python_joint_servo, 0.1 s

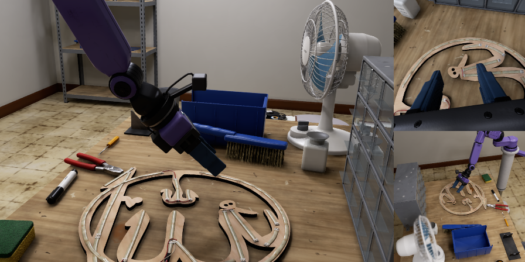R joints 47 -45 55 96 -139 19 -27, 638 -160 125, 66 -23 -72, -33 -94 0, 56. Camera 242 -712 431, 52 78 -35, 84 -54 2
arm.servo_j([0.821, -0.791, 0.966, 1.682, -2.425, 0.327, -0.463])
arm.gripper.move(0.056)

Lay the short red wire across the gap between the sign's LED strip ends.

finish()
